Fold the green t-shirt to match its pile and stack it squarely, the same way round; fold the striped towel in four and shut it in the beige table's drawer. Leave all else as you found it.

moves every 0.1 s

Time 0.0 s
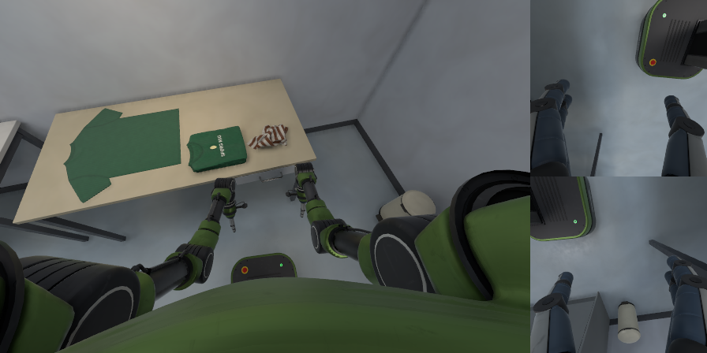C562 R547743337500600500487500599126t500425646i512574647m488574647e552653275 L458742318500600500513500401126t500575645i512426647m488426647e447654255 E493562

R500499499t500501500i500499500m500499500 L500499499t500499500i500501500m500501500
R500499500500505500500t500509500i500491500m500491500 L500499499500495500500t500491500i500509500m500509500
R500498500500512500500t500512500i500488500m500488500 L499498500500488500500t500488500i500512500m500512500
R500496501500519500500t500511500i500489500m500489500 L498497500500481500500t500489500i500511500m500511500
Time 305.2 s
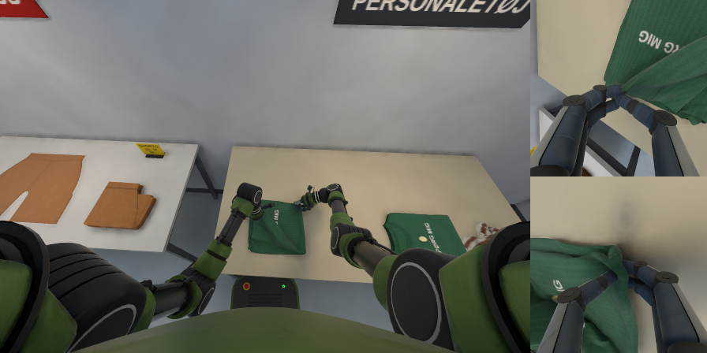C558 R548746351467594502594533496000t500492642i512509645m488509645e566649282 L491714337503589545520544412000t500504641i512495644m488495644e449658249 E500557

L499516508501502500500
L498520510
L497524511501503501500
L497526512502503501500i500518490
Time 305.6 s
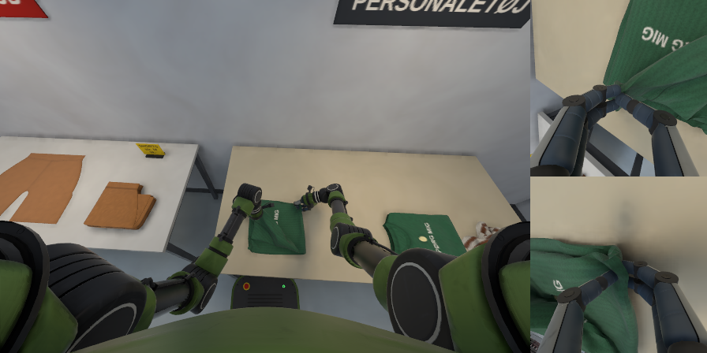C558 R548746351467594502594533496000t500492642i512509645m488509645e566649281 L491721341503589546517545412000t500504641i512495644m488496644e450657251 E500557

L497528511502503502500
L497528510502503501500
L497528508502503501500i500519490
L497526506502502501500
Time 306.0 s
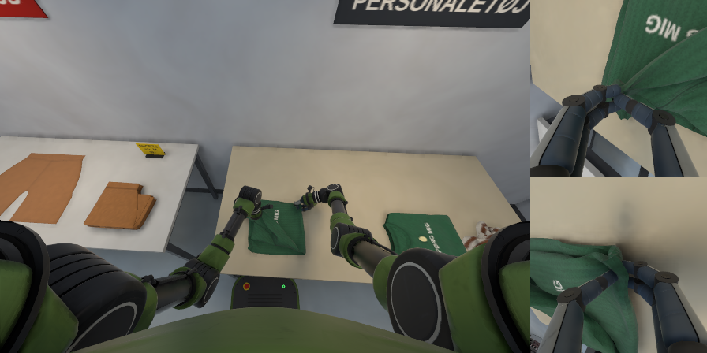C558 R548746351467594502594533496000t500492642i512509645m488509645e566649281 L490730344504588548514547413000t500502641i512495644m488499643e451657254 E500557

L497523505502502501500
L497520504
L497517502
L498514501501501500500
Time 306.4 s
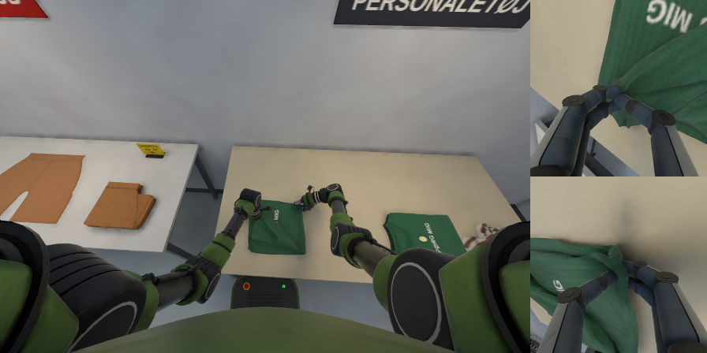C558 R548746351467594502594533496000t500492642i512509645m488509645e566649281 L489737346504587549512548413000t500502641i512495644m488499643e452656257 E500557

L499509500
hold
hold
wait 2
L496499495500499500500
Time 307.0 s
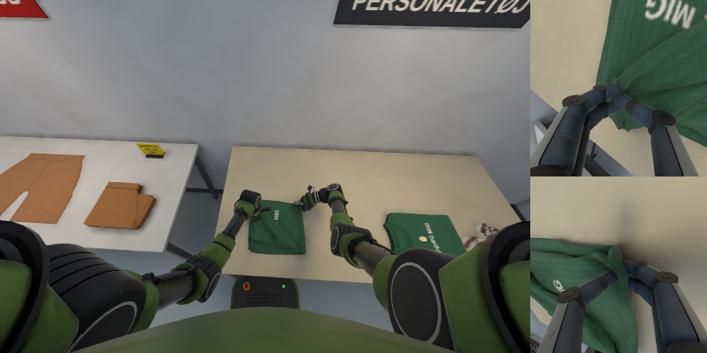C558 R548746351467594502594533496000t500492642i512509645m488509645e566649281 L489739346504587550511549414000t500502641i512495644m488499643e452656257 E500557

L493500491500498500500
L490501486500497499500
L488501483500497499500
L487501481500497498500
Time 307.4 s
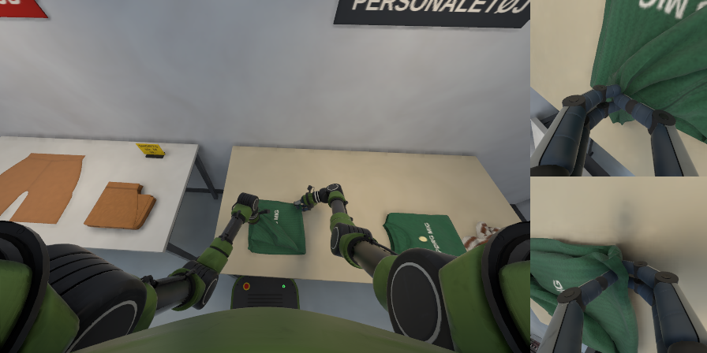C558 R548746351467594502594533496000t500492642i512509645m488509645e566649281 L486739342503587550514549414000t500502641i512495644m488499643e450657253 E500557

L486501480499497498500
L485500478499496498500
L485500477499495498500
L485499474499495497500
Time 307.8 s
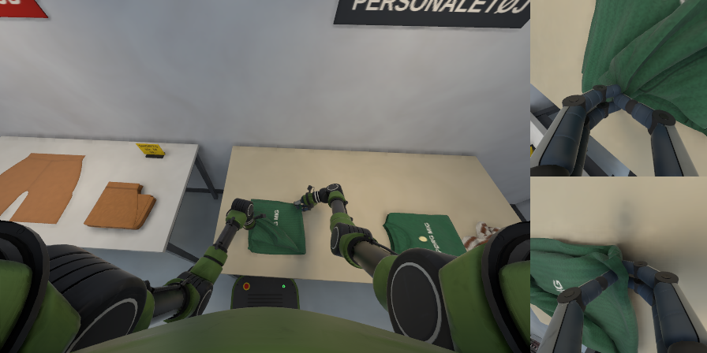C558 R549746351467594502594533496000t500492642i512509645m488509645e566649281 L481739335503587549520547414000t500502640i512495644m488499643e447658246 E500557

L486498473499495497500
L486497472499495497500
L486496471498494497500
L487496471498494497500
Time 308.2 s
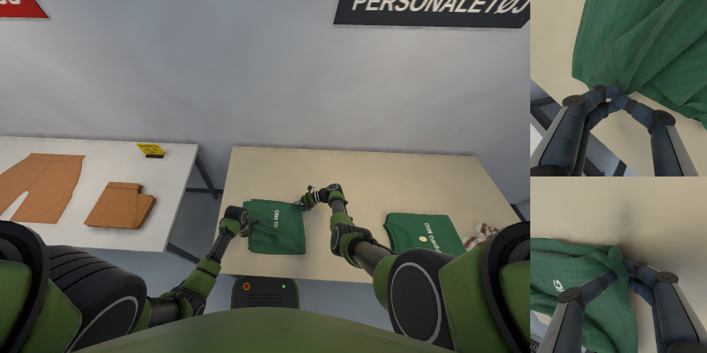C558 R549746351467594502594533496000t500492642i512509645m488509645e566649282 L477738326503588547527545415000t500502640i512494644m488499643e444658237 E500557

L488495471498495498500
L489496473498495498500
L490497474497495498500
L490500476497495498500
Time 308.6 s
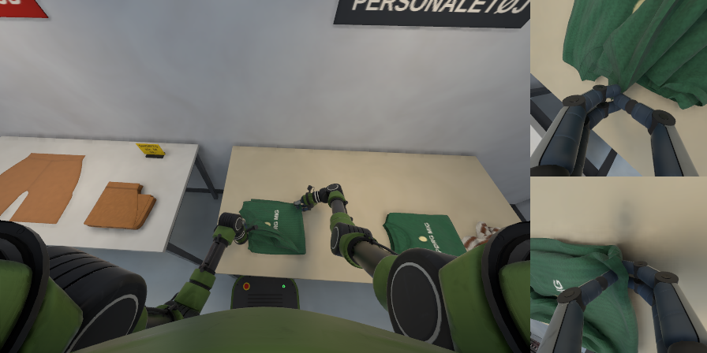C558 R549746351467594502594533496000t500492642i512509645m488509645e566649282 L473737317503589545533542415000t500502640i512494644m488499643e441657228 E500557

L492502479497496498500
L493505482497496498500
L494507485
L494509488498497499500
